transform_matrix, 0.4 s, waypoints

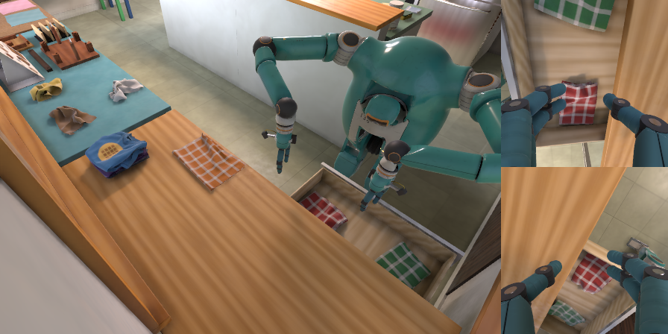R 457 -207 909, 16 12 -98, -89 -40 -20, 60, tips 0 -39 146, 12 38 147, -12 38 147. L 396 130 890, 14 -2 -99, 98 -10 14, 49, tips 0 34 146, 12 -32 147, -12 -32 147. Base. Camera 1129 210 1761, -51 -44 -74, -65 76 0
right matrix: 0.421 -0.892 0.163 0.457 -0.906 -0.405 0.124 -0.207 -0.045 -0.200 -0.979 0.909; gripper: 0.060; thumb: 0.000 -0.039 0.146; index: 0.012 0.038 0.147; middle: -0.012 0.038 0.147
left matrix: 0.102 0.985 0.142 0.396 0.995 -0.100 -0.018 0.130 -0.004 0.144 -0.990 0.890; gripper: 0.049; thumb: 0.000 0.034 0.146; index: 0.012 -0.032 0.147; middle: -0.012 -0.032 0.147
base: 0.000 0.000 0.000

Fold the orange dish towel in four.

right matrix: 0.421 -0.892 0.163 0.457 -0.906 -0.405 0.125 -0.208 -0.045 -0.201 -0.979 0.909
left matrix: 0.101 0.985 0.143 0.396 0.995 -0.100 -0.017 0.129 -0.003 0.144 -0.990 0.890; middle: -0.012 -0.033 0.147
base: -0.003 -0.028 0.005
